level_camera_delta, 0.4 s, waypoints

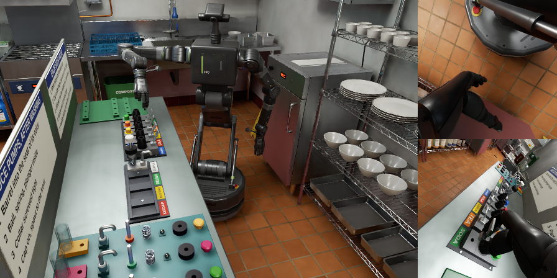R -334 687 1557, -6 100 -1, 28 1 -96, 14, tips 15 33 124, 23 62 125, 6 62 125, -10 43 56, -22 42 50. L 400 1277 2101, 12 68 72, 11 -73 67, 96, tips 15 12 123, 21 -106 124, 4 -106 125, -13 -107 122, -28 -104 102. Base. Camera 1705, 1 50 87, 100 -2 0

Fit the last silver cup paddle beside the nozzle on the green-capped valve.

R503532499499500500486t503527489i498486495m499488494r500499501l501500500 L500500500500500500500 B500500500
